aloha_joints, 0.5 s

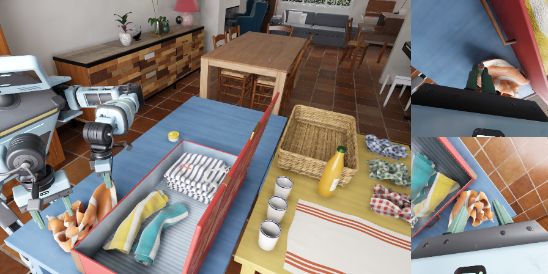R joints 141 33 -89 85 103 -100 -100, 572 -182 185, 1 2 -100, -45 -89 -3, 57. L joints 132 22 -91 98 96 -88 -63, 513 52 87, 4 -3 -100, 66 -75 5, 10. Torso joints 288. Base. Camera 1101 -428 740, -34 77 -54, 90 43 4
[2.312, 0.386, -1.593, 1.707, 1.673, -1.540, -1.101, 0.09, 2.462, 0.579, -1.555, 1.481, 1.805, -1.738, -1.744, 0.52, 0.288, 0.000, 0.000, 0.000]

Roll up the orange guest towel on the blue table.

[2.320, 0.468, -1.571, 1.778, 1.688, -1.563, -1.191, 0.05, 2.420, 0.559, -1.507, 1.504, 1.791, -1.746, -2.060, 0.52, 0.288, 0.000, 0.000, 0.000]
